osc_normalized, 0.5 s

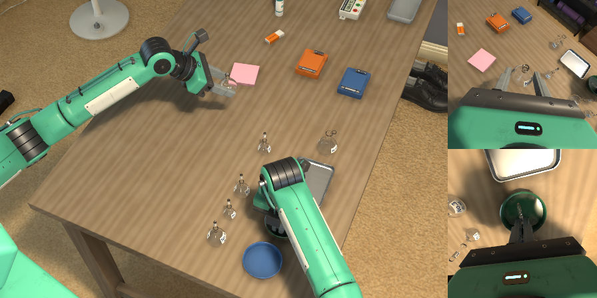R 602 -151 16, 0 0 -100, 19 -98 0, 6. L 804 140 143, 57 -48 -66, -65 -76 0, 48. Camera 64 -451 1155, 46 38 -80, 59 -81 -5

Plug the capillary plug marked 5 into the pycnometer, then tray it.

[0.002, -0.004, 0.334, 0.000, 0.000, 0.000, 0.91, 0.000, 0.000, 0.000, 0.000, 0.000, 0.000, 0.22]
